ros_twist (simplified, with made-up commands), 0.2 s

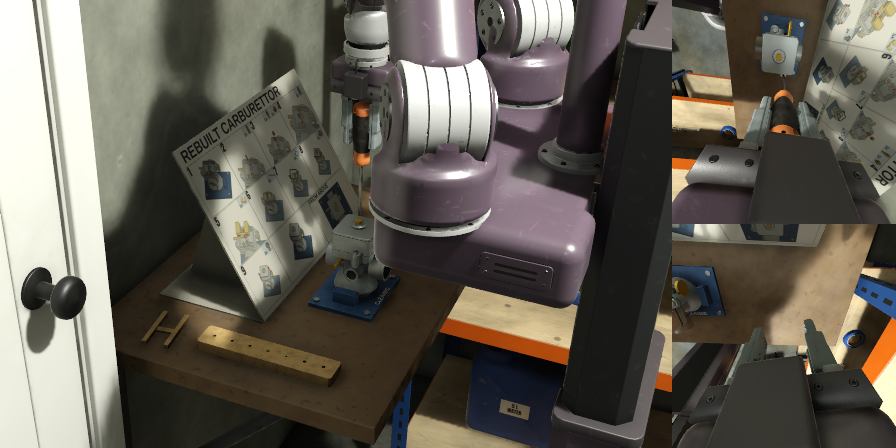R 287 -396 172, -1 1 -100, 22 -97 -1, 50. L 297 -217 265, 0 1 -100, 100 -5 0, 33. Base. Camera -191 1050 852, 34 -81 -48, -92 -40 3

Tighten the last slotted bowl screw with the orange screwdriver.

right_twist: {linear: {x: 0.000, y: 0.000, z: 0.000}, angular: {x: 0.00, y: 0.00, z: 0.00}}
right_gripper: {position: 0.050}
left_twist: {linear: {x: -0.005, y: 0.000, z: -0.004}, angular: {x: -0.04, y: 0.01, z: 1.33}}
left_gripper: {position: 0.023}
cmd_vel: {linear: {x: 0.000, y: 0.000}, angular: {z: 0.00}}
